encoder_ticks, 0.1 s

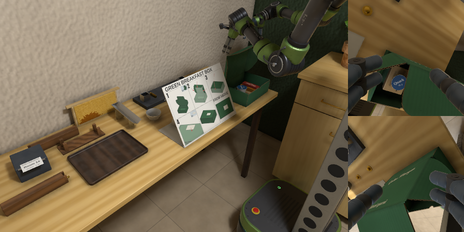R joints 24 34 57 67 -91 100, 668 -304 292, 9 46 -88, -47 -76 -44, 56, tips 0 -37 145, 12 36 147, -12 36 146. L joints -18 10 103 32 -64 126, 601 -1 321, 36 -12 -93, 39 -88 27, 57, tips 0 37 145, 12 -36 146, -12 -36 146. Torso joints 838. Base. Camera -236 1117 794, 63 -54 -56, -65 -76 0
2323,2434,2702,2809,1014,3191,56,0,-37,145,12,36,147,-12,36,146,1848,2157,3215,2412,1325,3482,57,0,37,145,12,-36,146,-12,-36,146,838,0,0,2048

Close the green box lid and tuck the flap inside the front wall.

2323,2433,2702,2809,1014,3191,57,0,-37,145,12,37,147,-12,37,146,1919,2180,3142,2534,1351,3502,57,0,37,145,12,-36,146,-12,-36,146,838,0,0,2048
